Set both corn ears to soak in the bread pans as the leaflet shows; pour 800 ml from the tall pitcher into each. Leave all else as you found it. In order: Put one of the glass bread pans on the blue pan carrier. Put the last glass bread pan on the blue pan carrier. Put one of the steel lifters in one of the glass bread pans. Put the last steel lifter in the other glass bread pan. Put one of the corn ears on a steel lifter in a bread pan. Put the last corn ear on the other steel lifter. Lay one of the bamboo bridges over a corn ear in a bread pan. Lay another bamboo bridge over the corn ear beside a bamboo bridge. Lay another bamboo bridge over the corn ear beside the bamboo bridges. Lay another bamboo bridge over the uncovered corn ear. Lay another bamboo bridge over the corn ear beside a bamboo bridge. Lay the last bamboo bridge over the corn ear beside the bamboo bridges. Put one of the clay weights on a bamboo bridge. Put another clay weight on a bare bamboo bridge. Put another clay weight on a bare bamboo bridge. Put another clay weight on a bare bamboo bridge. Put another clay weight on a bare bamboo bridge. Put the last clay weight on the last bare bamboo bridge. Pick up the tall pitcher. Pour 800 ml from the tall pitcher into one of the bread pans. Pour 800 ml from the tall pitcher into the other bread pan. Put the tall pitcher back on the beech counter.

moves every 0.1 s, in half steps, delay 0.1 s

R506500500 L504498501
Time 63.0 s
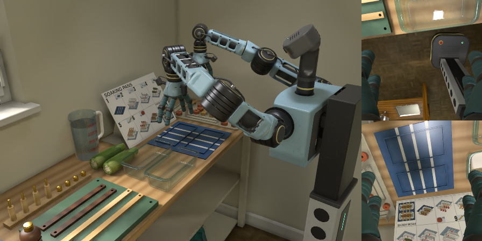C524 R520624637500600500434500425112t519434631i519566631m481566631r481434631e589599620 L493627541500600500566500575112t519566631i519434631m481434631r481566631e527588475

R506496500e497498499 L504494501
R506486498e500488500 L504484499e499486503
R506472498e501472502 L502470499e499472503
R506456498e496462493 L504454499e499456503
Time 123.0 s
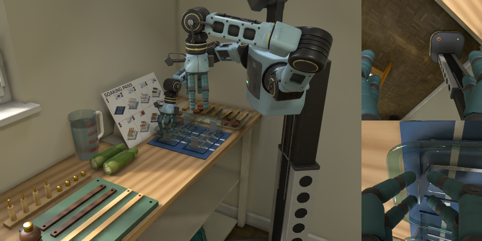C524 R479688641485596475549529582013t518485631i519514631m481514631r481486631e542606699 L509591491500600500492500600112t519566631i519434631m481434631r481566631e580552468

R504446500500502500500i500501500
R500442484500508500500t500493500i500507500m500507500r500493499
R495452456503520499500r500493500
R490468428504530498500t500489500i500511500m500511500r500488500
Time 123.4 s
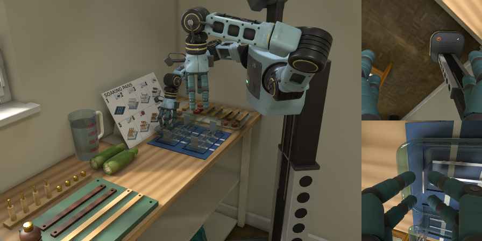C524 R479681641485596475550529581016t518484631i519516631m481516631r481485631e544604700 L509591491500600500492500600112t519566631i519434631m481434631r481566631e580552468

R488482408504536498500t500490500i500511500m500511500r500489500e439506458
R488492399501540498500t500491500i500511500m500511500r500489500
R488496396501542498500t500489500i500513500m500513500r500488500
R489500397500544500500t500491500r500490500
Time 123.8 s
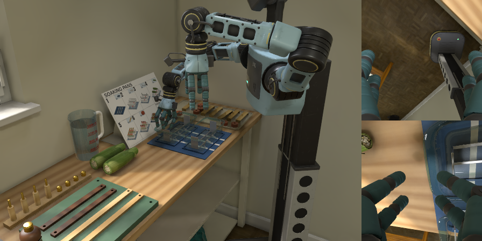C524 R477677627482596480565527571041t518471631i519528631m481528631r481472631e535605694 L509591491500600500492500600112t519566631i519434631m481434631r481566631e580552468

R488502396502544501500t500487500i500514500m500514500r500486500
R491512410502538501500t500492500i500509500m500509500r500491500
R494526434502528501500t500491500i500509500m500509500r500491500
R497532461499516502500t500495500
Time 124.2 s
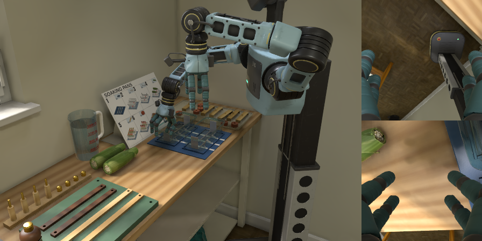C524 R474678610478597486581526553067t518458631i519541631m481541631r481459631e524608683 L509591491500600500492500600112t519566631i519434631m481434631r481566631e580552468

Ri500504500r500496500
hold
hold
R502500501500500500500
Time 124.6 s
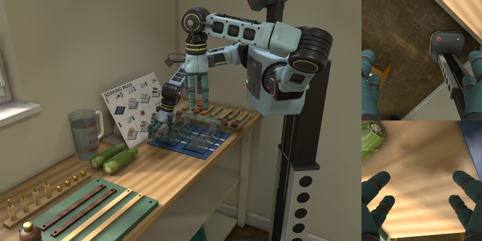C524 R474682605477596488584526547077t518453631i519546631m481546631r481454631e522611678 L509591491500600500492500600112t519566631i519434631m481434631r481566631e580552468

hold
hold
hold
B502505496
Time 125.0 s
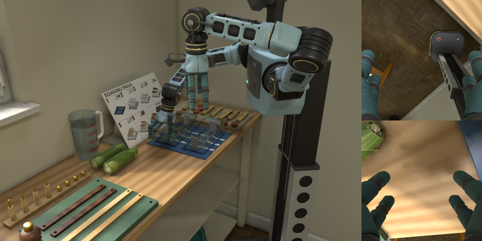C524 R474682605477597488584526547078t518453631i519547631m481546631r481453631e522611678 L509591491500600500492500600112t519566631i519434631m481434631r481566631e580552468

R503498502 B506512489
B511521482
B515529475
B519537468
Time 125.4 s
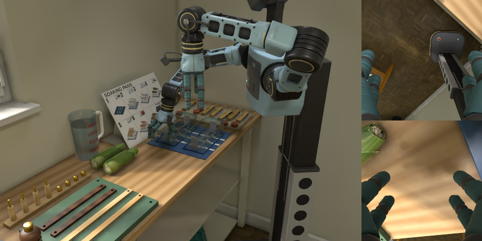C524 R473682605476596488586527544078t518453631i519547631m481546631r481453631e522611675 L505590490500600500495500600112t519566631i519434631m481434631r481566631e575552464

B522544463
B525549458
B528553453
B530556450
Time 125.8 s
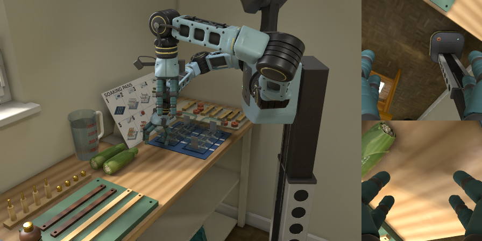C524 R467682599475597491590526535078t518453631i519547631m481546631r481453631e525611664 L486591481500600500507500600112t519566631i519434631m481434631r481566631e553552448

B532559449
B532560448
B532559448
B531557449
